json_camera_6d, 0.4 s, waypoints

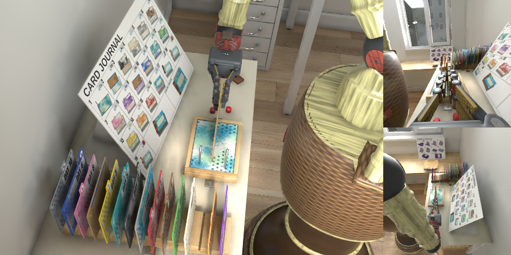R 74 -70 1345, -13 77 -62, -99 -12 6, 2. Camera 1876, 5 -64 -77
{"arm": {"position": [0.074, -0.070, 1.345], "rotation": [0.032, -0.625, -0.780, -0.991, -0.120, 0.055], "gripper": 0.002}}

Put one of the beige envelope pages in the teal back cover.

{"arm": {"position": [0.073, -0.069, 1.344], "rotation": [0.033, -0.625, -0.780, -0.991, -0.121, 0.055], "gripper": 0.000}}
